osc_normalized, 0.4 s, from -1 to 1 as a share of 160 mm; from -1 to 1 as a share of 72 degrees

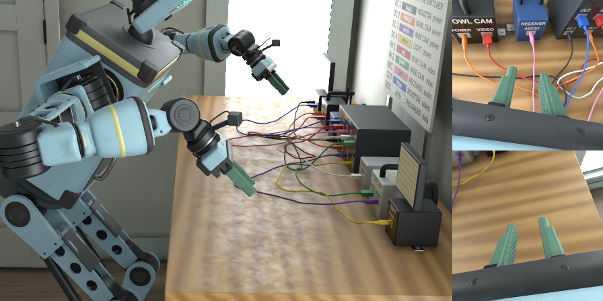R 481 -418 153, 69 13 -71, 18 -98 0, 32. L 491 453 150, 72 -9 -68, -13 -99 -1, 32. Base. Camera 616 -1708 679, -13 94 -33, 99 16 4

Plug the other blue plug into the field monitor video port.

[0.000, 0.000, 0.000, 0.000, 0.000, 0.000, 0.42, -0.037, -0.236, 0.044, 0.003, 0.014, -0.036, 0.42, 0.000, 0.000, 0.000]
